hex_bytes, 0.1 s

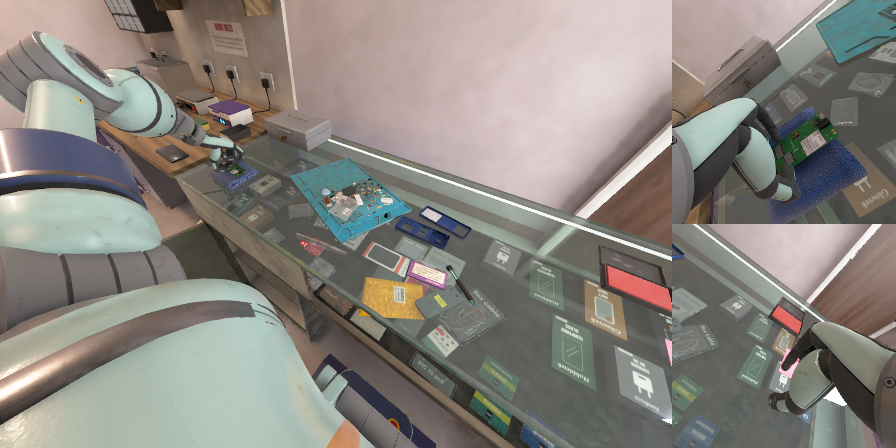R 500 353 30, -1 100 -1, 61 1 80, 22, tips 15 21 124, 15 73 126, 6 43 74, -10 40 66. L -366 427 681, 0 100 0, -68 0 -74, 22, tips 17 -21 107, 17 -71 107, 7 -44 65, -10 -42 57. Camera 455, -1 72 69, 100 1 0

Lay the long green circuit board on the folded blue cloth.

800800800800800800C658008008008008008008008008008008008007FC801818800800800EDB800800800800800800800800800800800800
